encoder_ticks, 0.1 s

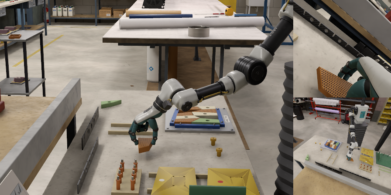R joints 35 4 44 -20 -49 41, 616 -326 837, 0 0 -100, 84 -55 0, 48, tips 15 13 125, 24 75 126, 6 77 125, -10 40 64, -21 39 58. Torso joints 455. Base. Camera 1420 1153 1473, -46 -84 -27, -88 48 1
2449,2095,2549,1817,1496,2515,48,15,13,125,24,75,126,6,77,125,-10,40,64,-21,39,58,455,0,0,2048

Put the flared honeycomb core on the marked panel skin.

2365,2107,2717,1808,1382,2572,45,15,15,125,24,75,125,6,75,125,-10,40,65,-21,39,59,455,0,0,2048
